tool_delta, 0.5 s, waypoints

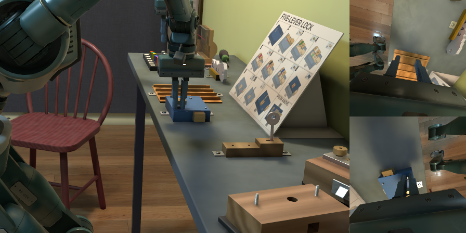R 32 394 1416, 0 100 0, -99 0 -15, 8. L 7 290 1779, 0 100 1, 99 0 16, 41. Base. Camera 438, 2 29 96, 100 -5 0

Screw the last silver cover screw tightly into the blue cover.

R500500499500500500515 L500500500 B500500500
